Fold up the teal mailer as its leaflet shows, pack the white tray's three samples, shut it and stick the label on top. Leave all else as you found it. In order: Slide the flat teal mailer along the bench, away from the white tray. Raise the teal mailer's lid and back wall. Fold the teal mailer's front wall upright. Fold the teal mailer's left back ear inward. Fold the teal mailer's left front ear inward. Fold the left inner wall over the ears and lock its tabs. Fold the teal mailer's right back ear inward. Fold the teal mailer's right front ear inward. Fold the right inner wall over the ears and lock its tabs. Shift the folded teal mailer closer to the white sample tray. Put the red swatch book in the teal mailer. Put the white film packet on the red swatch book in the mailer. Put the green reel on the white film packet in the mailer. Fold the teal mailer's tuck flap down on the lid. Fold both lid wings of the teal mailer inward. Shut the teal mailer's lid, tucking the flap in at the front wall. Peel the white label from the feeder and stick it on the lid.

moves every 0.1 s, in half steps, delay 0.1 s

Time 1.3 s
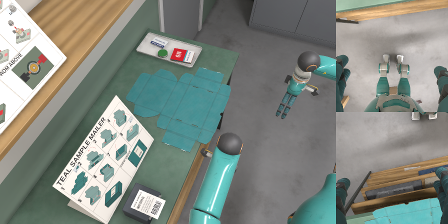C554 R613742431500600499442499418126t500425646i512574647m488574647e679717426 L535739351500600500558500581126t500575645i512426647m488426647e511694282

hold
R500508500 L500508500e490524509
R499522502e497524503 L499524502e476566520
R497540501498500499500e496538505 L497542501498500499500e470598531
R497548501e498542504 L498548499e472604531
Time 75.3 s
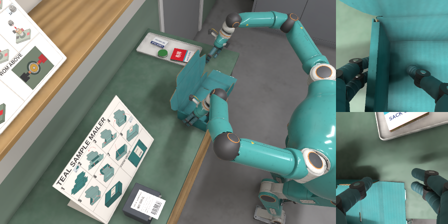C554 R544775530463592492550527582059t500461646i512538647m488538647e638736546 L514789446452587514553516583047t500532645i512467647m488467647e539714368

R476552468 Lt500511502
R505534452503502503500
R533520447507504505500
R554506449509504508500e553480514 Lt500512501
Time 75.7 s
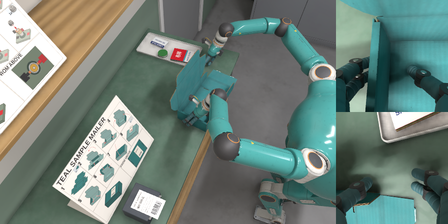C554 R540786523461592493550527582059t500461646i512538647m488538647e636740546 L514789446452587514553516583048t500532645i512467647m488467647e539714368

R558500451511504511500e554476512
R547498440512504512500e528490505
R528498429512504507500e494494498 Lt500512502
R504498424513502505500 Lt500512502
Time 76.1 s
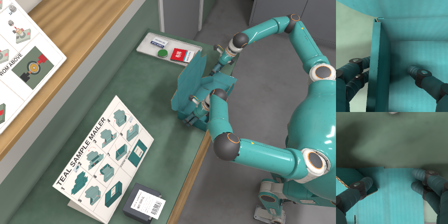C554 R550786513455589501550525583059t500461646i512538647m488538647e643737548 L514789446452587513553517583049t500533645i512467647m488467647e539714368

R482498425512502503500
R462500432510502502500
R445502446509502504500t500499500 Lt500512502
R433504467508502506500
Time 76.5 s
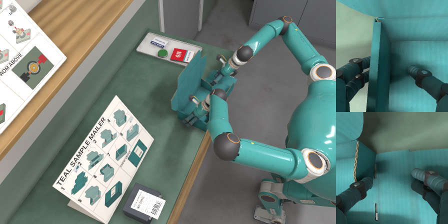C554 R548785498452587510551519584059t500462646i512538647m488538647e631737544 L514789446452587513553517583049t500533645i512467647m488467647e539714368

R433504485506500507500
R442504499504500506500
R461500505502500505500t500498500
R488490503
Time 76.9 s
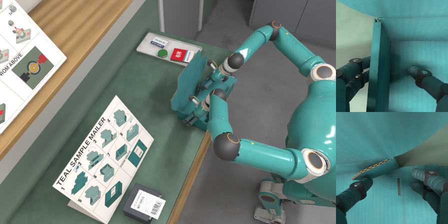C554 R534785493448584514551517584059t500461646i512538647m488538647e618740538 L514789446452587513553517583049t500533645i512467647m488467647e539714368

R509470499
R528446495
R547436492497500497500e528460510
R568444498489498485500e543458516
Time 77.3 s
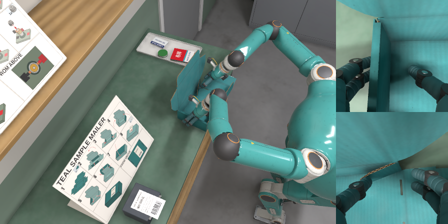C554 R536779493447584514550517585060t500460646i512538647m488538647e619737538 L514789446452587513553517583049t500534645i512467647m488467647e539714368

R586458506482494475500t500501500 Lt500511502
R596474510478492469500
R601488512477492466500
R601498512478492469500
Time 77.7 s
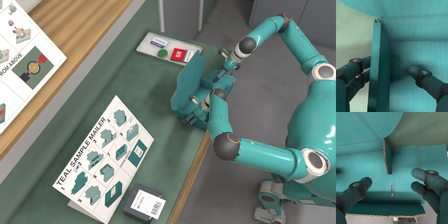C554 R557769493462593502550519584060t500461646i512538647m488538647e634730544 L514789446452587513553517583049t500534645i512467647m488467647e539714368

R598508509481494473500
R596514508484494476500 Lt500510502
R584526507487494479500
R557544509489496485500
